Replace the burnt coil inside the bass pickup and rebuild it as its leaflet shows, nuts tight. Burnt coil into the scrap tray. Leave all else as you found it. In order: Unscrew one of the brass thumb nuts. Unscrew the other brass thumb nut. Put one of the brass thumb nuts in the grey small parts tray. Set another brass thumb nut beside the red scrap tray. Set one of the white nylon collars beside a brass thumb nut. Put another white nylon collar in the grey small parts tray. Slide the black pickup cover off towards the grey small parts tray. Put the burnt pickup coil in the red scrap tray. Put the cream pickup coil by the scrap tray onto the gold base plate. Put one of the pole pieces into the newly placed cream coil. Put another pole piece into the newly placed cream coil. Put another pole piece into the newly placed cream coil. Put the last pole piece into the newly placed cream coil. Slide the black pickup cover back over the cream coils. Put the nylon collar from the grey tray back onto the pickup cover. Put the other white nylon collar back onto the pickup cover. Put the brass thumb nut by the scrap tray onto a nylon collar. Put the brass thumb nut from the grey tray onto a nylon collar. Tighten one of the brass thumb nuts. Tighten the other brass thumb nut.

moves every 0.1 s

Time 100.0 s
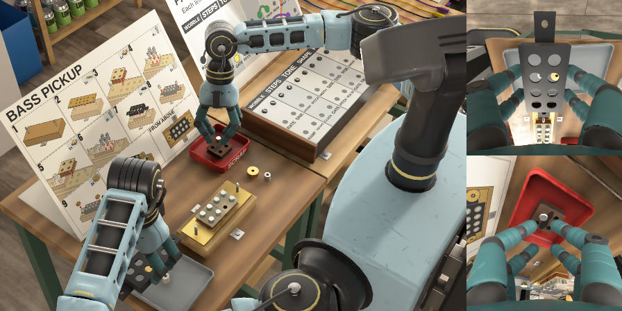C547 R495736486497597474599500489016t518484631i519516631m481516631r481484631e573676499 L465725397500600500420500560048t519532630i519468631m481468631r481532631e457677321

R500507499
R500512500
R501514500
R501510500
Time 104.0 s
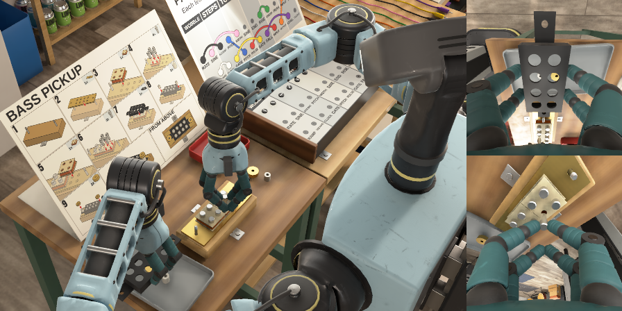C547 R500728433504597474599500514007t518488630i519511630m481506629r481494629e559673493 L465725397500600500420500560048t519532630i519468631m481468631r481532631e457677321

R502501500
R502503500
R501504500
R501505500
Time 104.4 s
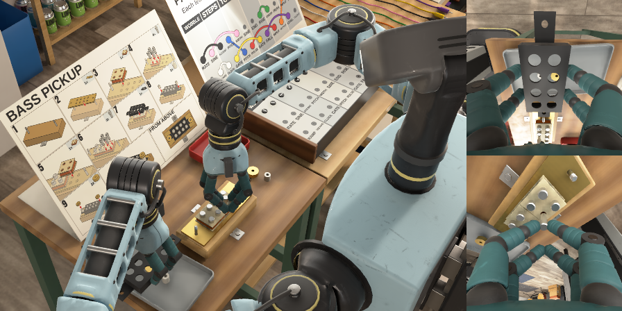C547 R500729433504597474599500514007t518488630i519511630m481506629r481494629e560673493 L465725397500600500420500560048t519532630i519468631m481468631r481532631e457677321

R501506500
R501506500
R501506500
R501506500
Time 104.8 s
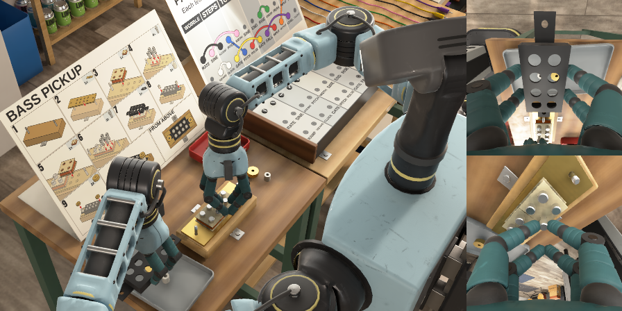C547 R500731433504597474599500514007t518488630i519511630m481506629r481494629e560674493 L465725397500600500420500560048t519532630i519468631m481468631r481532631e457677321

R501506500
R501505500
hold
hold
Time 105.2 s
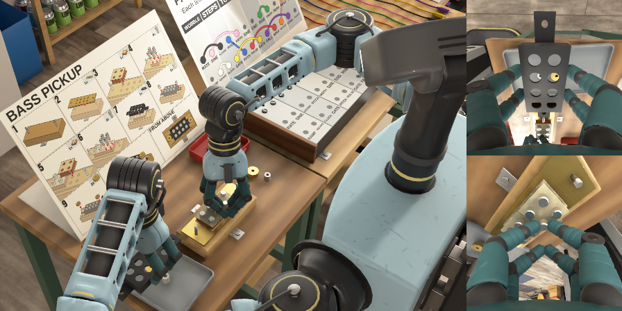C547 R500733433504597474599500514007t518488630i519511630m481506629r481494629e560675493 L465725397500600500420500560048t519532630i519468631m481468631r481532631e457677321

hold
Rt500506498i500491496m500494497r500505497
Rt500502499i500497499m500498499r500502499
Rt500499500i500501500m500501500r500499500
R501499500t500497500i500503500m500503500r500497500
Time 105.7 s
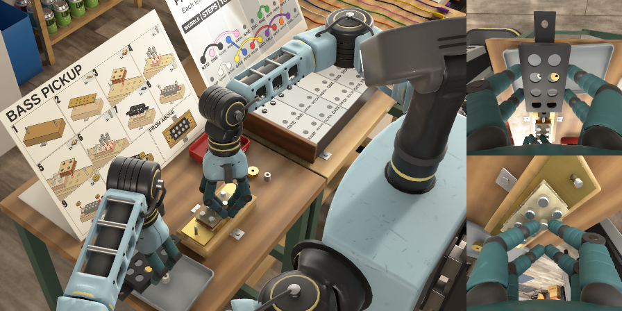C547 R500733433503597474599500514009t518487630i519512631m481507629r481493629e560675493 L465725397500600500420500560048t519532630i519468631m481468631r481532631e457677321

R501495500
R502490500
R502484500t500501500i500502500m500504501r500496501
R501481500t500500501m500505501r500495501
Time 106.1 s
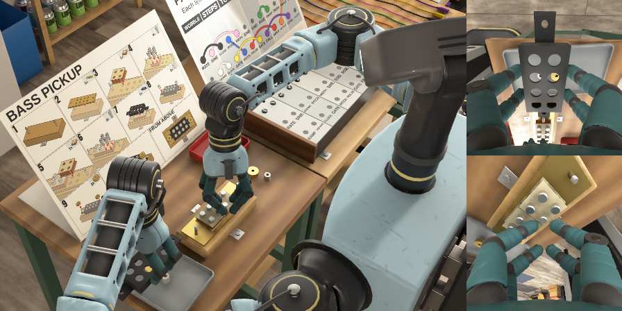C547 R500730434503597474599500514013t518485630i519515631m481510629r481490629e560674493 L465725397500600500420500560048t519532630i519468631m481468631r481532631e457677321

R501485500t500499501m500505502r500494502
Rm500504501
Ri500501500m500503501r500497501
R501499500
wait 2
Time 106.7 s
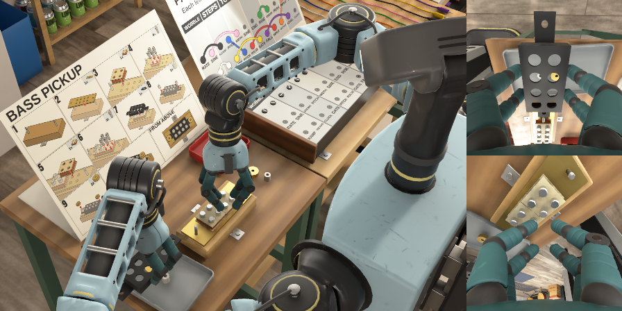C547 R500727434503597474599500514015t518484631i519516631m481515631r481485631e560672493 L465725397500600500420500560048t519532630i519468631m481468631r481532631e457677321

R510499509502488500500t500497500i500503500m500504500r500496500 L511499512
R520499520504476501500 L520499525
R530499531505468502500t500497500 L531499539e493502547
R535499538505466502500 L537499547
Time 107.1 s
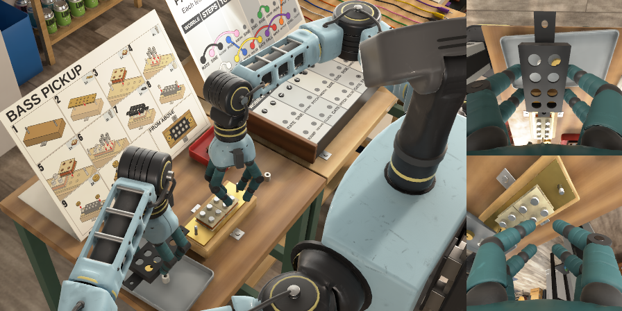C547 R505727439507597479594501535021t518482631i519518631m481519631r481481631e564671495 L470725404500600500420500560048t519532630i519468631m481468631r481532631e456678329

R539501543505465502500 L541499552
R540504545505465503500 L543500554
R539509544505465503500 L543500554
R536515541505465503500 L541502552
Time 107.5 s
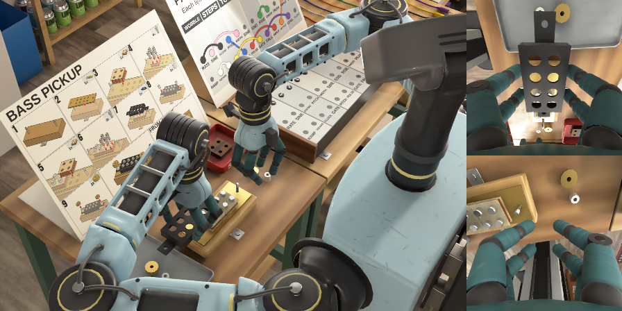C547 R518728455510599488572501570022t518481631i519519631m481519631r481481631e578671500 L484726422500600499420501560048t519532630i519468631m481468631r481532631e456679352

R529522533504465504500 L537505545
R521526523504467504500e525503503 L530508537
R512524512503477503500e513503501 L519510523
R505519504502488501500e503504500 L509510510
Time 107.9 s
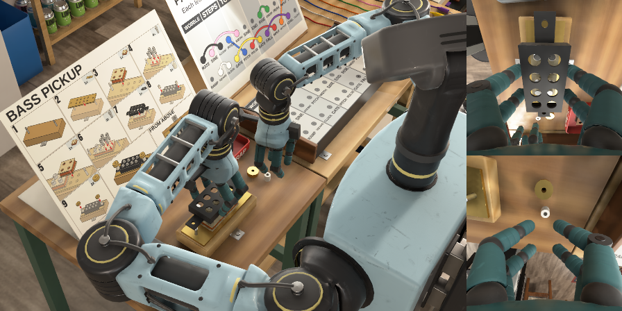C547 R526736465508600496540500591022t518481631i519519631m481519631r481481631e588672502 L495728436500600499420500560048t519532630i519468631m481468631r481532631e462680368

R501511500 L502507502501501500500
L500504499
hold
hold
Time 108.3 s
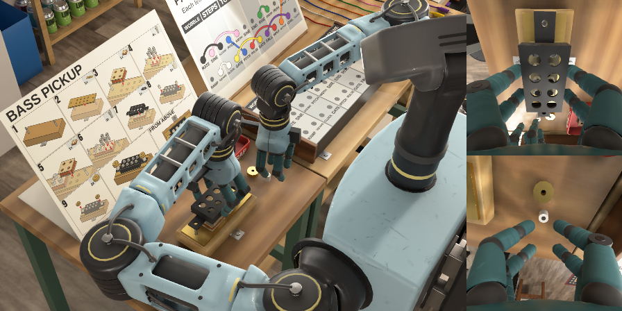C547 R526739465508600497537500593022t518481631i519519631m481519631r481481631e588673502 L495730437500600500420500560048t519532630i519468631m481468631r481532631e462681368

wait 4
R500499498 L500499498
L499499498
hold
hold
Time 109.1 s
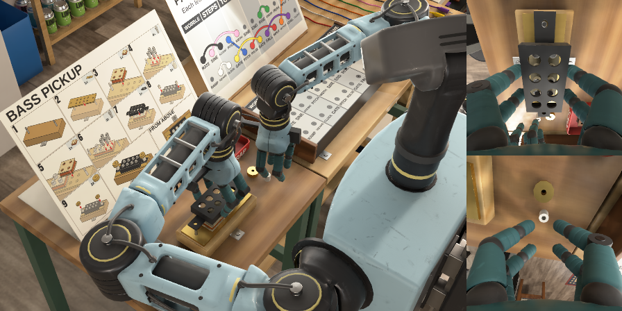C547 R526739465508600497537500593022t518481631i519519631m481519631r481481631e588673502 L495730437500600500420500560048t519532630i519468631m481468631r481532631e462681368

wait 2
L501500499
L501501499
L501502499
L501502499
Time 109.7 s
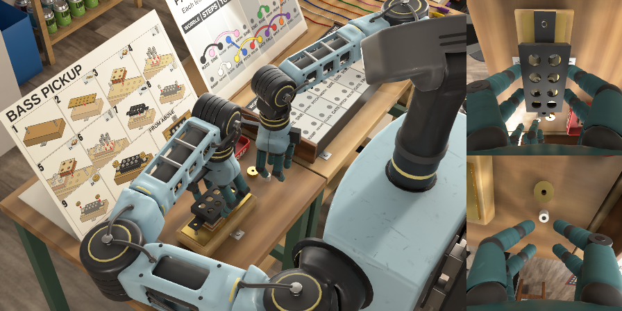C547 R526739465508600497537500593022t518481631i519519631m481519631r481481631e588673502 L495730437500600500420500560048t519532630i519468631m481468631r481532631e462681368

L501503498
L500505498
L500506498
L500506499
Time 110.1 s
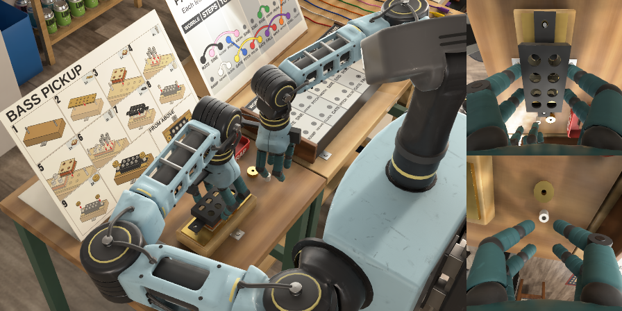C547 R526739465508600497537500593022t518481631i519519631m481519631r481481631e588673502 L495732437500600500420500560048t519532630i519468631m481468631r481532631e462682368

L501506499
L501506499
L500506499
L500506499
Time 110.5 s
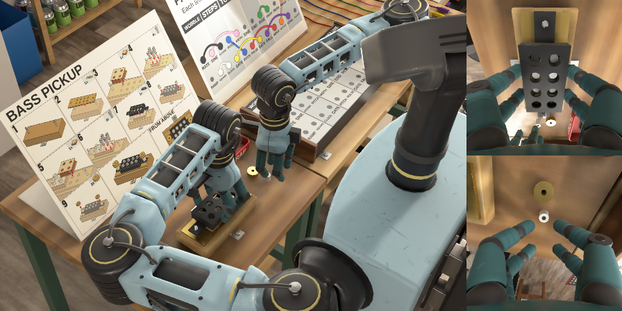C547 R526739465508600497537500593022t518481631i519519631m481519631r481481631e588673502 L495735437500600500420500560048t519532630i519468631m481468631r481532631e462683368

L500506499
L500506499
L500506499
L500506499
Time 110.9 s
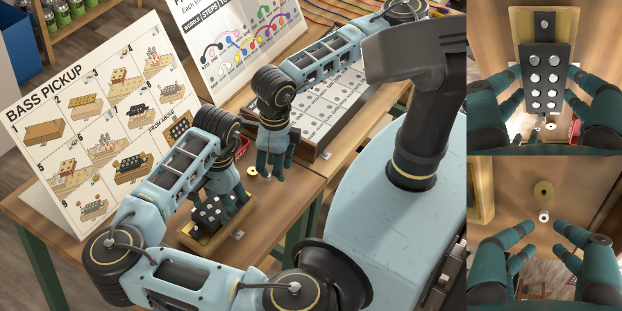C547 R526739465508600497537500593022t518481631i519519631m481519631r481481631e588673502 L495737437500600500420500560048t519532630i519468631m481468631r481532631e462684368

hold
L501502499
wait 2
Lt500494500i500510499m500510499r500489498
Lt500499500i500499500m500499500r500499500
Lt500502500i500498500m500498500r500502500
L500500499t500504500i500496500m500496500r500504500
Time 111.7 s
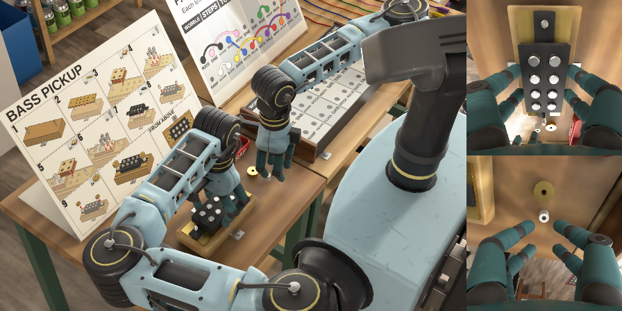C547 R526739465508600497537500593022t518481631i519519631m481519631r481481631e588673502 L495738437500600500420500560052t519534631i519465631m481465631r481534631e463685368

L500495498t500506500i500495500m500495500r500506500
L500488498m500495500
L500481499m500497500
L501478499r500501500
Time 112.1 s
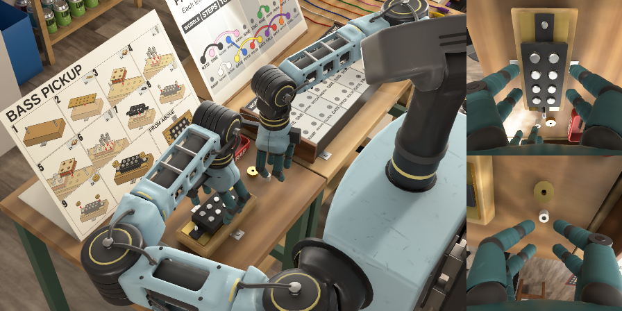C547 R526739465508600497537500593022t518481631i519519631m481519631r481481631e588673502 L495734437500600500420500560061t519539631i519461631m481461631r481539631e462683368

L501483499
hold
hold
hold
L500499499
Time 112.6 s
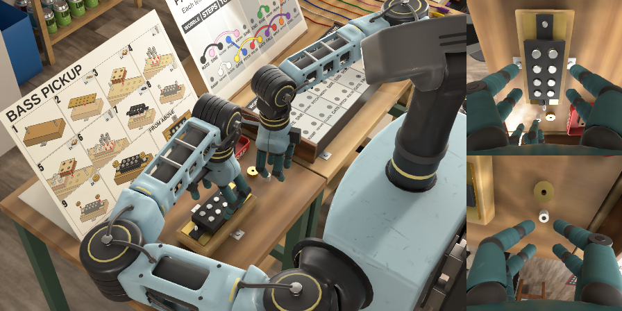C547 R526739465508600497537500593022t518481631i519519631m481519631r481481631e588673502 L495730437500600500420500560062t519539631i519461631m481461631r481539631e462682368

hold
L496498490501511500500t500488500i500512500m500512500r500488500
L489495475501532499500
L480494457502551498500t500488500i500512500m500512500r500488500
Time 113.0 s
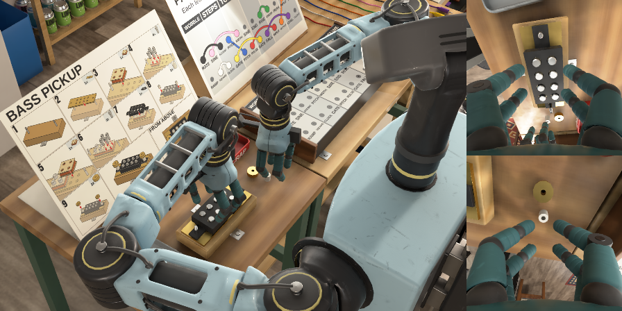C547 R526739465508600497537500593022t518481631i519519631m481519631r481481631e588673502 L493729432501600501435500576043t519529631i519470631m481470631r481530631e460681365

L471493443502561497500t500488500i500512500m500512500r500488500
L466497435501565496500t500498500i500503500m500504500r500497500
L462501432500566496500t500494499i500510498m500511498r500490498
L464511438499566497500t500499500i500501500m500502500r500499500
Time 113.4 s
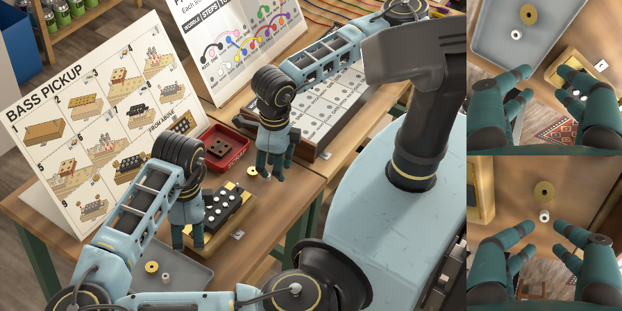C547 R526739465508600497537500593022t518481631i519519631m481519631r481481631e588673502 L481729411505600501506499600027t519522630i519479630m481479631r481521630e455679341

L470521449498566497500t500494499i500508498m500509498r500492498
L479526465498554498500t500498501i500501501m500500501r500499501
L489523481498533498500t500497499i500505499m500506498r500495499
L496516491t500501501i500498501m500499501r500502501
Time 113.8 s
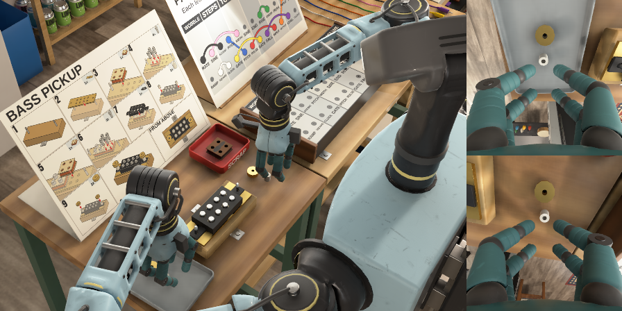C547 R526739464508600497537500593022t518481631i519519631m481519631r481481631e588673502 L475737399508600496559499581019t519518630i519482630m481484630r481518630e457680327

Lt500500501i500499501m500498501r500501501
Lt500501501m500497501
hold
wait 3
L501500501
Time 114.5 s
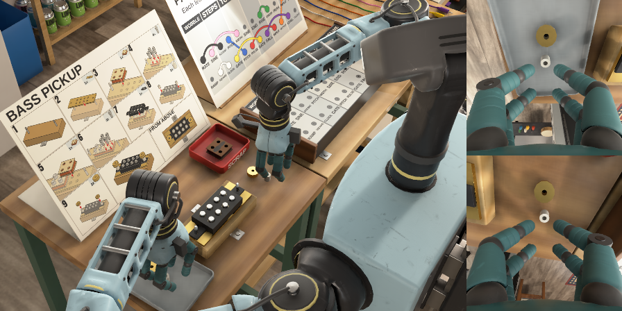C547 R526739465508600497537500593022t518481631i519519631m481519631r481481631e588673502 L475738399507600495560500580022t519519631i519481631m481481631r481519631e457681326

hold
hold
hold
R501505499 L502504499
R501510499 L502509499
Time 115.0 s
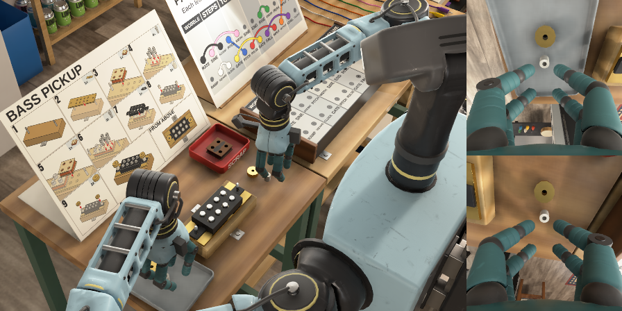C547 R526739465508600497537500593022t518481631i519519631m481519631r481481631e588673502 L475739399507600495560500580022t519519631i519481631m481481631r481519631e457681327

R501514499 L502513499
R501515499 L501515500
R501513499 L501514499
R500510499 L501511499
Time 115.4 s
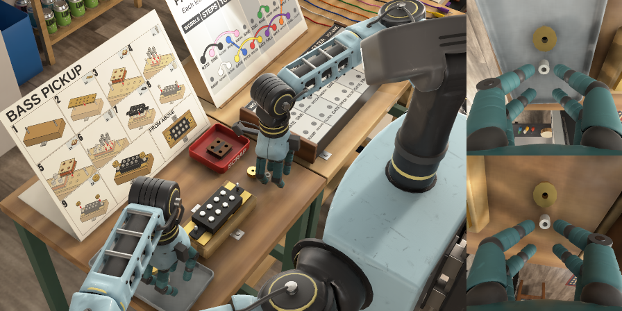C547 R526744464509600497537500593022t518481631i519519631m481519631r481481631e588675502 L475744399508600495560500580022t519519631i519481631m481481631r481519631e457683327

R500506499
hold
hold
R501500500
hold
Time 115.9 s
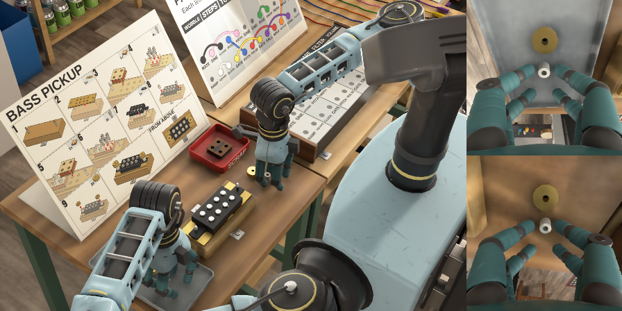C547 R526746464508600497537500593022t518481631i519519631m481519631r481481631e587676502 L475745399507600495560500580022t519519631i519481631m481481631r481519631e457684327

hold
hold
hold
R502499500
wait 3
Rt500506499i500496500m500496500r500504500 Lt500494500i500505500m500505500r500495500
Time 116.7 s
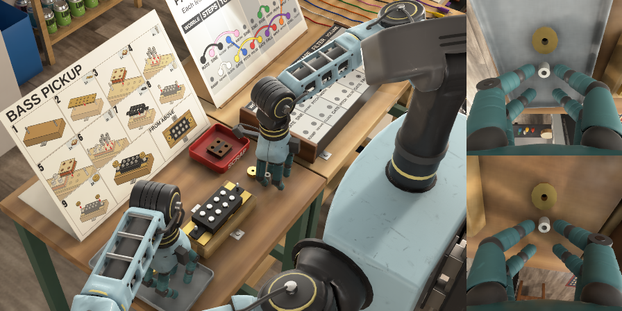C547 R526746465508600497537500593022t518481631i519519631m481519631r481481631e588676502 L475745399507600495560500580022t519519631i519481631m481481631r481519631e457684327

Rt500506499
Rt500505500i500496500r500504500 Lt500494500i500505500m500505500r500494500
Rt500504500i500496500m500496500r500504500 Lt500495500i500505500m500505500r500494500
Ri500496500m500496500r500504500 Lt500497499i500504499m500503499r500497499
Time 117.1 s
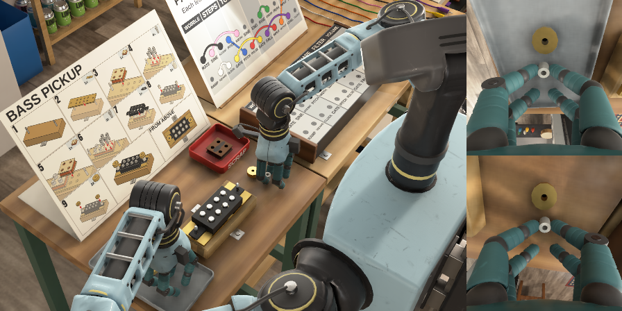C547 R526746465508600497537500593011t518487631i519515631m481515631r481486631e588676502 L475745399507600495560500580010t519512632i519486632m481487631r481512631e457684327

Rt500503500i500496500m500496500r500504500 Lt500495498i500508497m500507497r500493497
Rt500501499i500498499m500499499r500501499 Lt500495497i500509496m500507497r500493497
Rt500504498i500493497m500495498r500505498 Lt500494498i500510497m500507498
R500499500t500505498i500492497m500495498r500506498 L501498500i500509497m500504499
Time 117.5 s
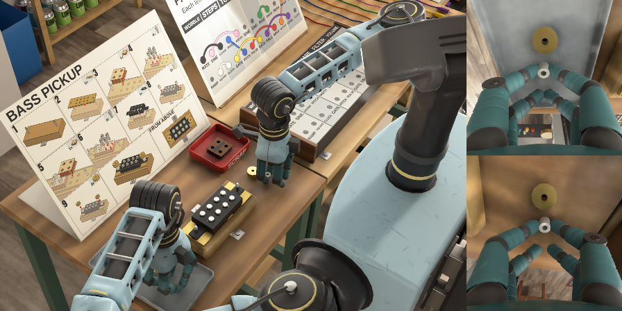C547 R526746465508600497537500593009t518488631i519513631m481511630r481490630e588676502 L475745399507600495560500580008t519512631i519487631m481493629r481507629e457684327

R501490500i500492497m500495498r500506498 L501490500e498492501
R500479500500496500500 L501479500500503501500e498490503
R499470501500476500500 L501470501500516501500e497488504
R496465501500453500500t500505498 L502465504500531500500e496486510
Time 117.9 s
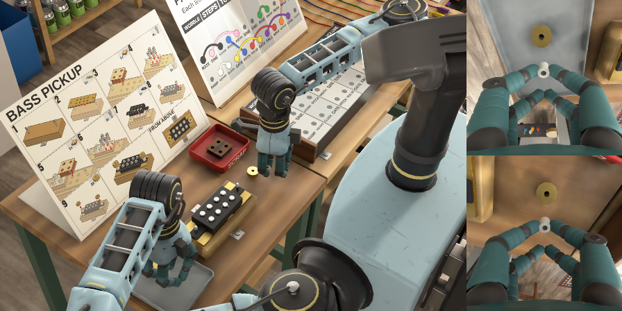C547 R526739465508600498523500597009t518488631i519513631m481508628r481493629e588673502 L475738399506600494568500574008t519511631i519487631m481493629r481507629e457681327

R488464496500437500500 L506464513500542500500
R479464490500430500500 L512466523499547500500
R469470483500428500500 L518473533499548500500
R462479478500428500500 L521482539500548500500
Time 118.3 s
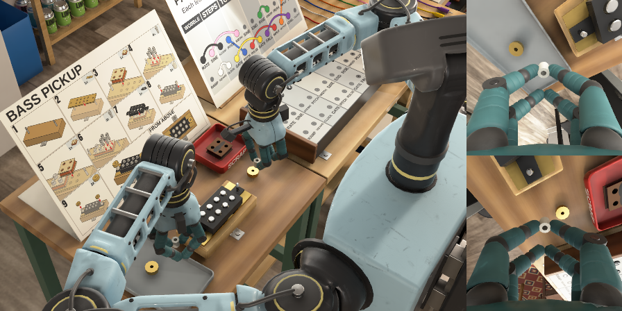C547 R518727461507600505444500583009t518488630i519513631m481508628r481493629e580669501 L479727408502600491596500527008t519511631i519487631m481493629r481507629e455676338

R461491476500428500500e454493486 L520492539500547500500
R464500478500432500500 L517501534500545500500
R476508484500452500500 L511509521501532500500
R489512492500475501500 L506513510
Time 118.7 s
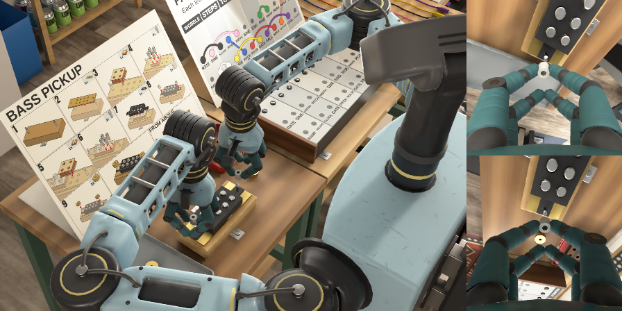C547 R507728455503600508403501526009t518488630i519513631m481508628r481493629e566667497 L484728419498600491598500480008t519511631i519487631m481493629r481507629e456676353

R498510497 L502511502
R501505499500498501500
R501502499
L501500499
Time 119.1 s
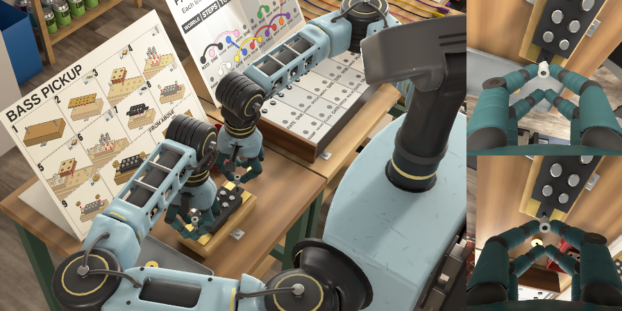C547 R506730455502600508402500522009t518488630i519513631m481508628r481493629e566668496 L484730419498600492597500478008t519511631i519487631m481493629r481507629e456677353

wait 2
L501500499
R502500500
R502501500 L502501499
R501502500 L501502499
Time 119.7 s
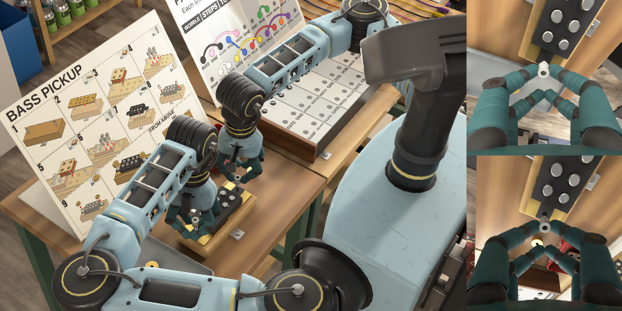C547 R507730455502600508402500522009t518488630i519513631m481508628r481493629e566669496 L484730419498600492598500478008t519511631i519487631m481493629r481507629e456677353

R501503500 L501503499
R501504499 L501505499
R501506499 L501506499
R501506499 L501506499
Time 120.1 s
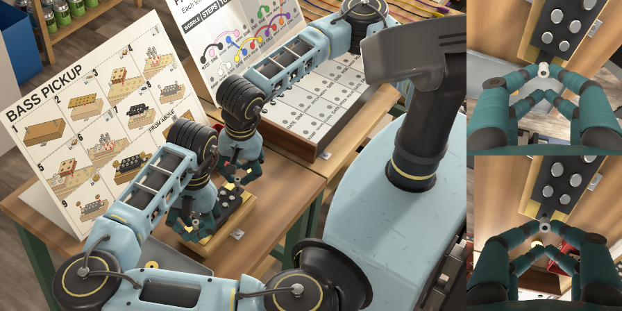C547 R507732455502600509402500522009t518488630i519513631m481508628r481493629e566669496 L484732419498600492598500478008t519511631i519487631m481493629r481507629e456678353

R501506499 L501506499
R501506499 L501506499
R500506500 L500506500
R500506500 L500506500
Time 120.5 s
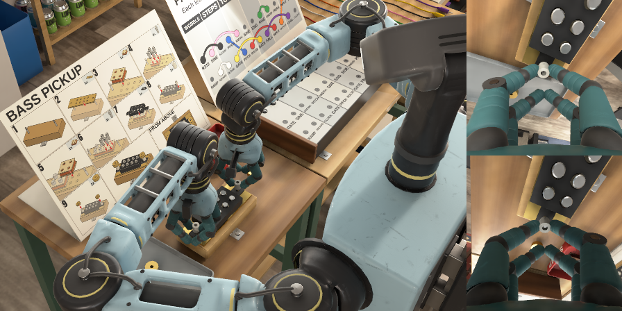C547 R507734455502600508402500522009t518488630i519513631m481508628r481493629e566670496 L484734419498600492598500478008t519511631i519487631m481493629r481507629e456679352

R500506500 L501506500
R501506499 L501506499
R501505499 L501505499
hold
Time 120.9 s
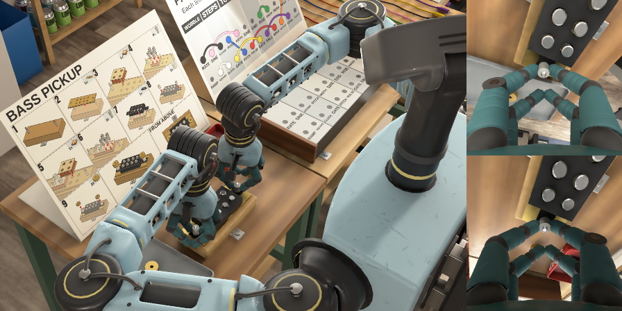C547 R507736455502600508402500522009t518488630i519513631m481508628r481493629e566671496 L484736419498600492598500478008t519511631i519487631m481493629r481507629e457680353

hold
hold
Rt500503499i500494498r500501500 Lt500496498i500507497m500501499
Rt500501500i500498499m500499500r500501500 Lt500499500i500502499m500501500r500499500
Rt500499500i500501500m500501500r500499500 Lt500501500i500499500m500499500r500501500
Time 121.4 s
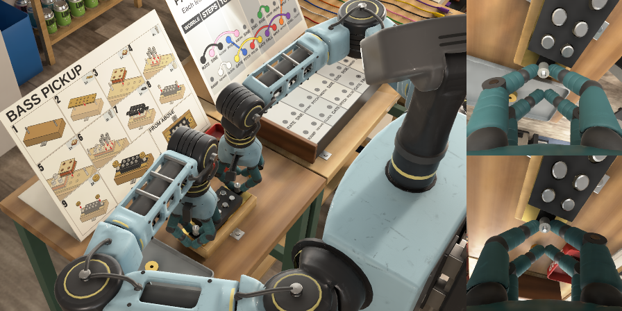C547 R507736455502600508402500522010t518488631i519514631m481508629r481493629e566671496 L484736419498600492598500478009t519512631i519486631m481493629r481507629e457680352

R501499499t500497500i500503500m500503500r500497500 L501498499t500503500i500497500m500497500r500503500
R501490499t500495500i500505500m500506500r500494500 L501490499t500505500i500495500m500495500r500506500
R502481501500504500500t500488500i500512500m500513501r500486501 L499481498500497500500t500513499i500488499m500486501r500514501
R509479510500522500500t500490500i500509500m500513502r500486502 L490479490499479500500t500511500i500491500m500486502r500514502
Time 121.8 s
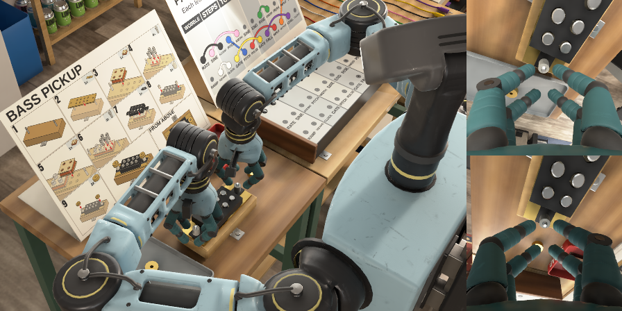C547 R507733455502600508403500525026t518480631i519521631m481516629r481485630e566670496 L484733418498600492598500480025t519520631i519479631m481485630r481516630e456679352

R517484521500544500500i500506500m500510502 L480483480499458500500t500507500i500494500
R524494532500559500500m500506501r500494501 L469493472499443500500m500494501r500506501
R526503537500565500500m500503501 L463501467499438500500
R523514532500566500500r500498500e532506508 L464511470499437500500m500498500
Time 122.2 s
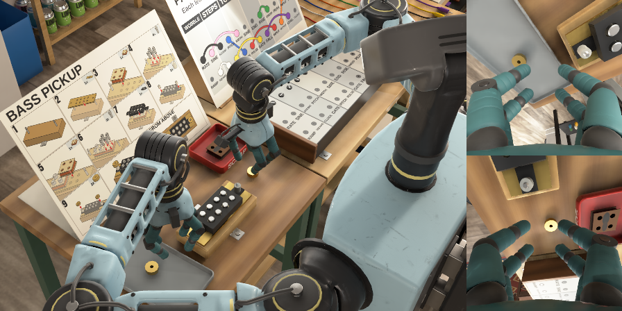C547 R514731466506600505441500580033t518475631i519525631m481523631r481477631e576670500 L474731409504600492590500544033t519525631i519475631m481477631r481523631e455678341

R518522523500563500500e524506505 L471519477499440500500r500501500
R512523512500544500500m500501500e513506502 L482521486499458500500
R506518505500523500500e507508501 L492518493499478500500
R502510501e501505500 L498510497
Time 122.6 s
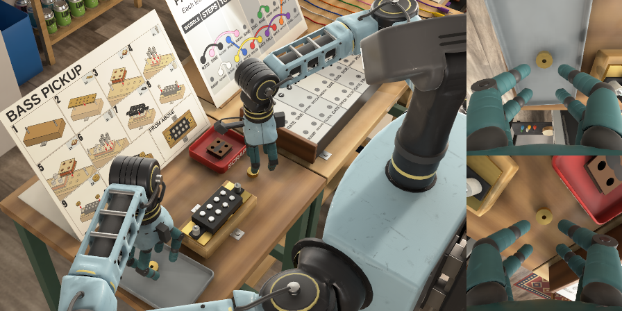C547 R518738470508600501485500599033t518475631i519525631m481524631r481476631e583672501 L468737405508599494560500580033t519525631i519475631m481476631r481524631e456680332

R501505500
hold
hold
hold
R502504499r500499500 L501505500m500499500r500501500
